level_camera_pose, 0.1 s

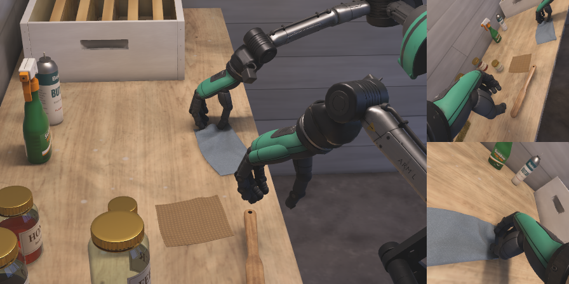R 13 767 1349, 2 100 0, -100 2 9, 26, tips 15 27 124, 21 69 125, 4 66 125, -12 63 122, -28 65 110. L 105 567 793, -1 100 0, 83 1 -56, 32, tips 15 -23 124, 21 -71 125, 4 -71 125, -12 -71 122, -27 -73 109. Camera 1664, 1 52 86, 100 -2 0
R503692587502600500400502509026t500500500i500500500m500500500r500500500l500500500 L526642448499600500583501444032t500500500i500500500m500500500r500500500l500500500

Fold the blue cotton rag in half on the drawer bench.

R503688588502600501400502509027t500498500i500499500m500502500r500502500l500501500 Lt500501500m500499500
